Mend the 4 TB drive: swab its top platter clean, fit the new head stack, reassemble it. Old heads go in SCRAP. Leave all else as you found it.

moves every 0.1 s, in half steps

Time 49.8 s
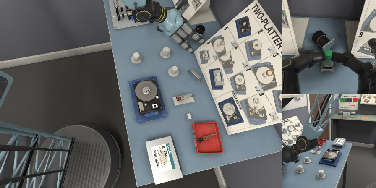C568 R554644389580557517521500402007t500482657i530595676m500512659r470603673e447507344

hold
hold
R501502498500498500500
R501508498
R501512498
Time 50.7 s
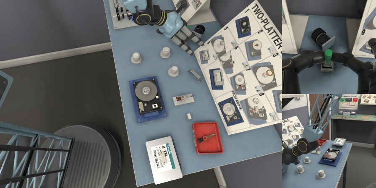C568 R554647389580557518522500402007t500482657i530595676m500512659r470603673e448509344

R498510499
R498510499
R500510500
R500510500
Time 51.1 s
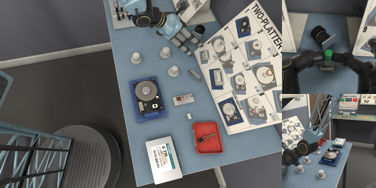C568 R554650389580557518522500402007t500482657i530595676m500512659r470603673e449511344

R500510500
hold
R501502498
hold
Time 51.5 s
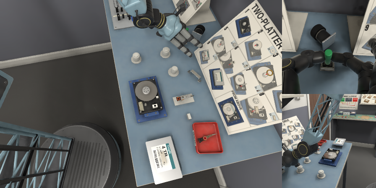C568 R554651389580557518522500402007t500482657i530595676m500512659r470603673e449513344

hold
R498500499501500498500t500510494m500484491r500504498
Rt500504498m500494497r500501499
Rt500499500m500499500r500499500
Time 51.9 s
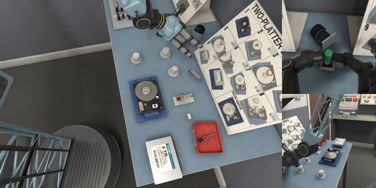C568 R554651389580557518522500402008t500481658i530595676m500513659r470605672e449513344

R500498500m500500499r500499501
Rt500499500m500500499
Rm500500499
Rt500497500i500504498m500503500r500502499
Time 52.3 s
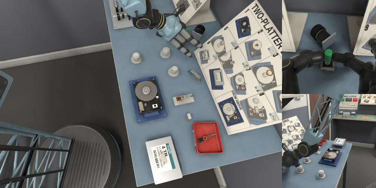C568 R554651389580557518522500402012t500480658i530595676m500514659r470604673e449513344

Rt500493500i500512494m500508500r500508495
R494494499499500502500t500489500i500520489m500513501r500514490
R486490496t500492500i500517490m500510501r500510492
R477482495t500497500i500514491r500506495
